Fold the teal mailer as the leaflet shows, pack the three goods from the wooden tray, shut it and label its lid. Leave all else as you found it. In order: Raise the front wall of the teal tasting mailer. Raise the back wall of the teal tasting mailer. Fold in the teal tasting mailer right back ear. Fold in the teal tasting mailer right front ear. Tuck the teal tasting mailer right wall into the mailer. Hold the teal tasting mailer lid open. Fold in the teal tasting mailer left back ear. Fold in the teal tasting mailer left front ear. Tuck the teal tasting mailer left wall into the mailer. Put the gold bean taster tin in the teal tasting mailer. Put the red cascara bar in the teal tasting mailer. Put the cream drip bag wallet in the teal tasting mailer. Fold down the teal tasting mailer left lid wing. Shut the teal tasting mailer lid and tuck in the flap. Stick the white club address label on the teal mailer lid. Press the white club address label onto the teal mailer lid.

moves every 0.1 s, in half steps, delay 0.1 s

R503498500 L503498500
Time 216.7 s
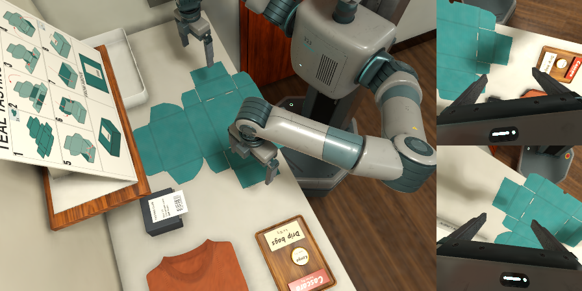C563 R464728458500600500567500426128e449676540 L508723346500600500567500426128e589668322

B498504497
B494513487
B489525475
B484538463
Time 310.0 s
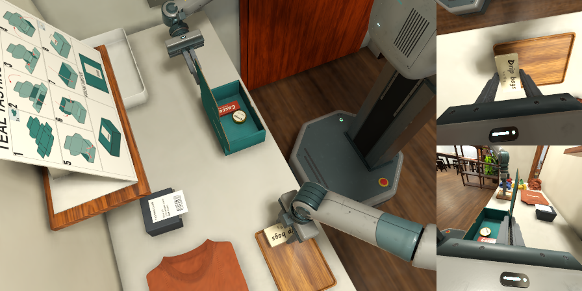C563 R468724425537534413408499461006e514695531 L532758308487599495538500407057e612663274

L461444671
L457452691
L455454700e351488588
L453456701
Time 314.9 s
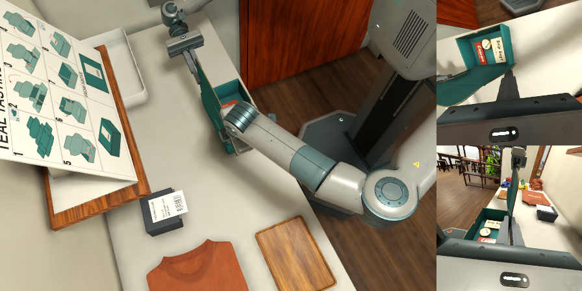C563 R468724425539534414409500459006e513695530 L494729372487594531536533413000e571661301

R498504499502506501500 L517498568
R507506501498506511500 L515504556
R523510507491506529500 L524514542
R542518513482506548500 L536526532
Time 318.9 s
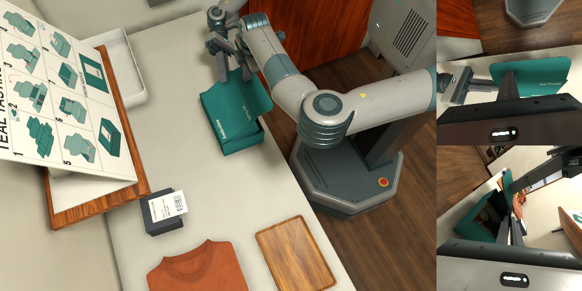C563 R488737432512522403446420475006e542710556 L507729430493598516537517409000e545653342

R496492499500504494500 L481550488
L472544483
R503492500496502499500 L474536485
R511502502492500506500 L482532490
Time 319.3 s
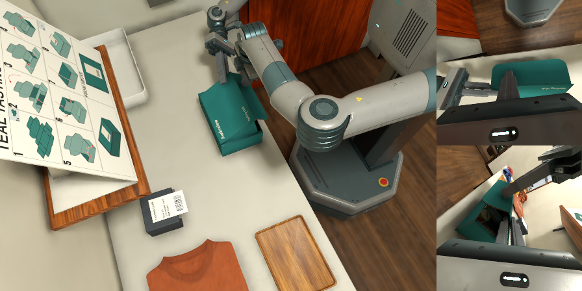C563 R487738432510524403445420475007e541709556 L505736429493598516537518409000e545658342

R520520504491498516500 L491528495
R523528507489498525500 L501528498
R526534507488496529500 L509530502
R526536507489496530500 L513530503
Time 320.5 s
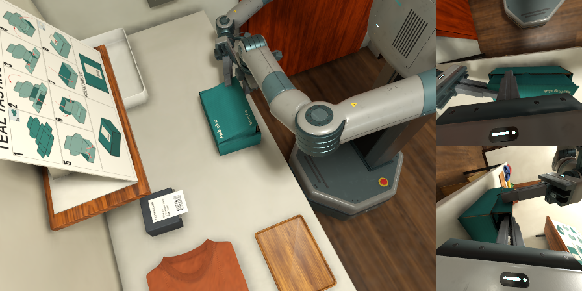C563 R491744434504512401471405488006e553722554 L507747430494599516537517409000e545665343

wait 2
L511464494
L516432485498502499500
L513412467490508496500
L501422450478514491512
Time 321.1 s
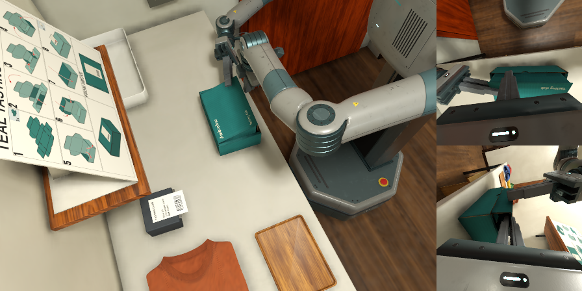C563 R491744434504512401471405488006e553722554 L508741429494599516537517409000e546663342

L466462438474514490500
R506506502501498498520 L438502437474508490500
R504500501 L442530451481504494500
R503494503501498498508e501504496 L464536471
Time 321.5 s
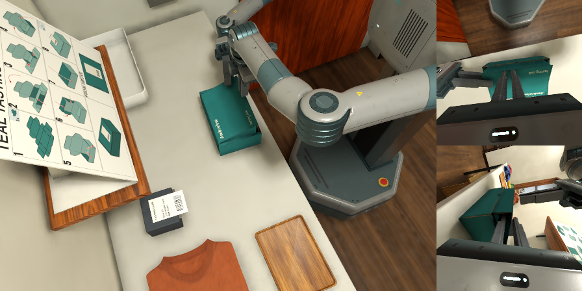C563 R491744434505512401471405487026e553722554 L502736420500600503532503405012e545655344

R497490519e504502501 L488526487
R491492540e513506503
R480490571e518502510
R475490590e515494516 L503506500
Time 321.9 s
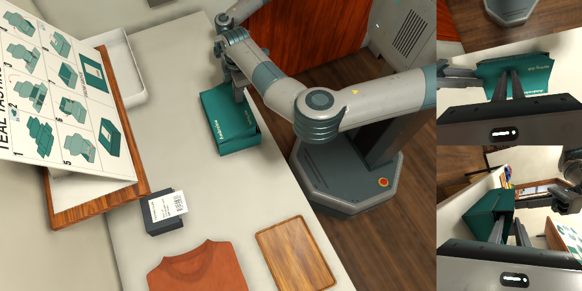C563 R490744436505512401471405487028e554723554 L499740418500600500531500405012e544657347

R478492574 L506516500
R487494545 L508528499
L510540501
L510546501
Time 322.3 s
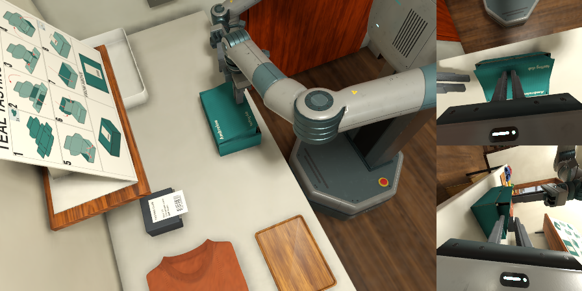C563 R487743448505512401471405487028e556721557 L499742418500600500531500405012e544658347

R503498500 L510548501
L507546501
L506538500
L506532500
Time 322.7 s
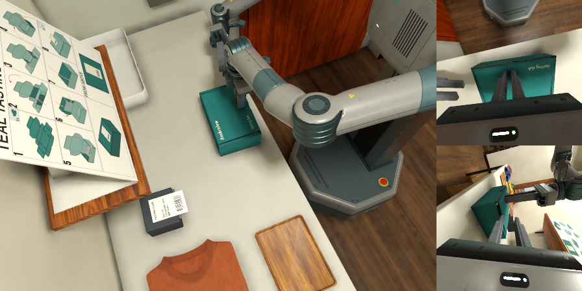C563 R486742449505512401471405487028e556721557 L500750418500600500531500405012e544662347

L504520498
hold
hold
hold
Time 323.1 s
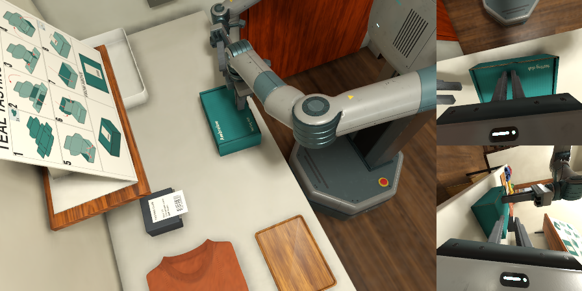C563 R487742449505512401471405487028e556721557 L501752418499600500531500405012e544664347

L506464487501488498500
R501496498504500501500 L507426471501474498500
R498486499519498509500 L510406440503448500500
R498472499538494517500 L517416411503424500500
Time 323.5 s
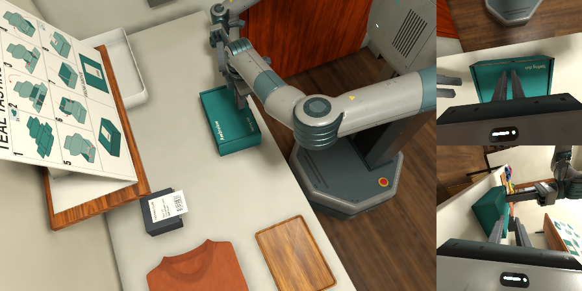C563 R486743449506513401471406486028e556721557 L501747416500600500538500408012e544662345

R496464499554490523500 L521434391506406500500e537456397
R493460499563490526500 L522446381506396500500
R490464496564488527500 L521448380506394500500
R488466492564488527500 L521452382506394500500
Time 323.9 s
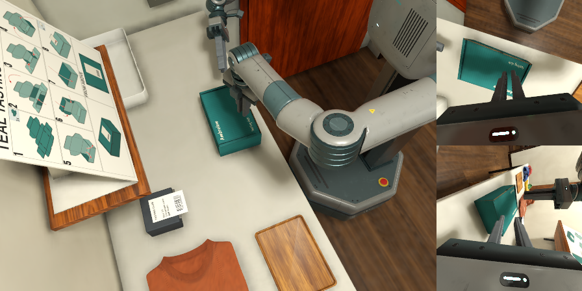C563 R485738448507541409483410459028e548707562 L503736399499600502578502437012e550654330

R486472482564484524500 L517454387507394498500
R484476473565484523503 L512460393508394497500
R483484461565482520500 L504468405514394493500
R480490453565480520503 L496476417518396492500e554498433
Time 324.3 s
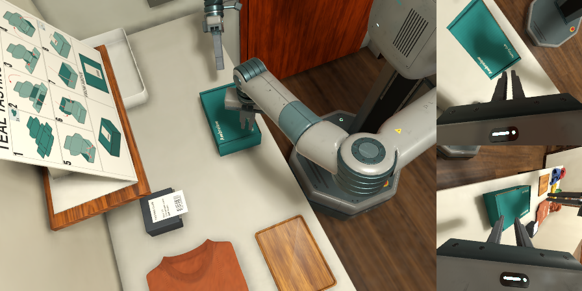C563 R483734445507570429499429430031e535696559 L506729382498600505600503491012e559650314

R479494445565478517500e383488360 L487482430524396491500e550506440
R478496441565476517500 L481488440526398491500
R478492438565476517500 L475492449529398491500
R480496437565476517504 L474500451532398491500
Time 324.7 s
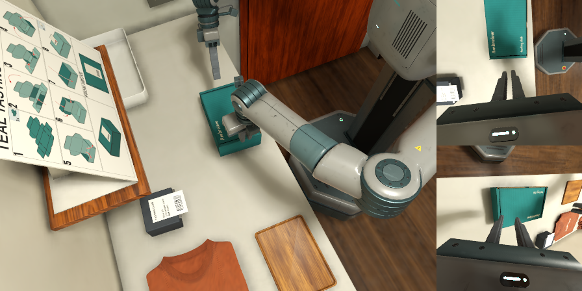C563 R480733436507591458514458410032e518694540 L503726371496599517589496546012e568650303

R482496436566476516500e415454321 L471500454534398492500
R483496440563478516500e425434331 L471500454534400492500
R489494455546484511500e449444373 L470498455534400492500
Re473460428 L470500455535400491500
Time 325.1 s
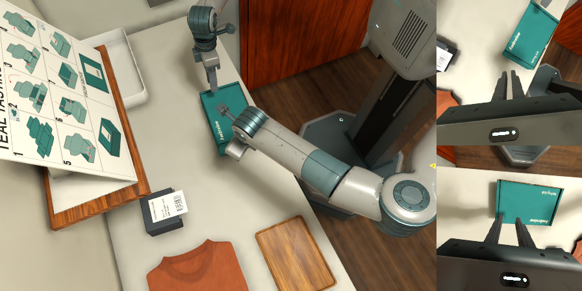C563 R477733426502600493529492405036e504687513 L498727363488595530551480584012e576654295

R498496493510496504500 L470500455535398491500
L467500455535400491500
L463506454537404488500
L457512446543406484507e531532480
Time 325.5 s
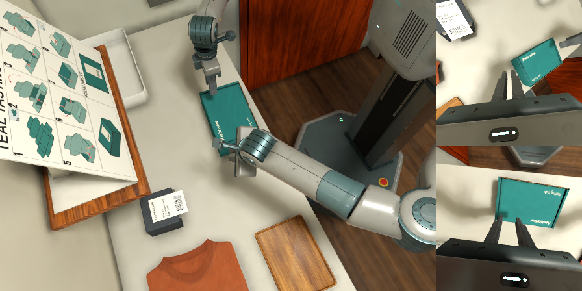C563 R476733425500600500531500405036e500682504 L493727356474589537499462592012e584658289

L448520438553412482500e527544484
R503498500 L442526433558416482507
L434534426567422482500
L427538423571426480507
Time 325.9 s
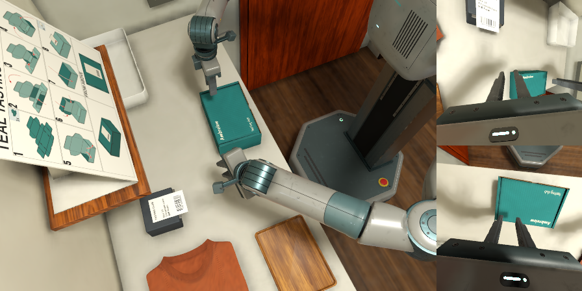C563 R476733424500600500531500405036e500682504 L485731346463581546454441566026e589664286

L422544419575428481500
R502498501 L419546416577430482507
L418548417578430484500
L424544420574434485500
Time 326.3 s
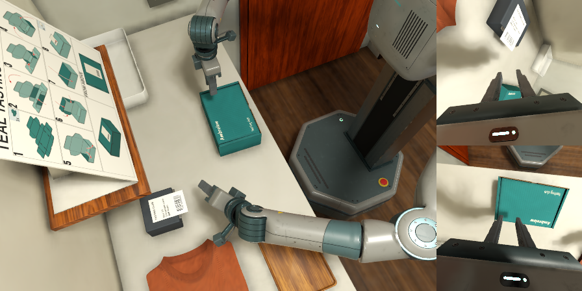C563 R476733424500600500531500405036e500682504 L472737333450563559430430516040e591678287

L447534443555450489500
L470518468
L489504491513488498500
hold
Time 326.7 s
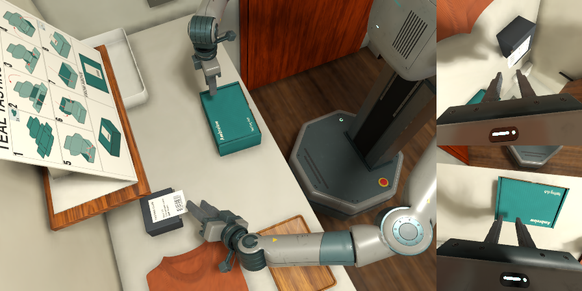C563 R476733424500600500531500405036e500682504 L464743324438550561427435479040e589690292

L502498501
hold
hold
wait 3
L503496503
